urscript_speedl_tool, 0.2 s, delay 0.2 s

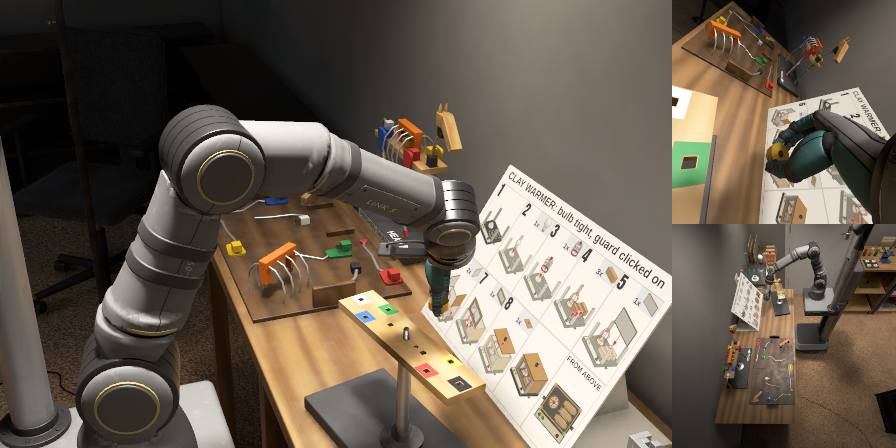R 144 592 959, 1 100 -1, 18 1 98, 19, tips 13 23 104, 20 54 106, 6 55 105. Base. Camera 761, 0 44 90, 100 0 0

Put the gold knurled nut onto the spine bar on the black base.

speedl(in_tool([0.040, -0.178, -0.105, 0.00, 0.00, 0.00]), a=5)
rq_move(241)
set_thumb([0.000, 0.000, 0.000])
set_index([0.000, 0.000, 0.000])
set_middle([0.000, 0.000, 0.000])
set_base([0.000, 0.000, 0.00])
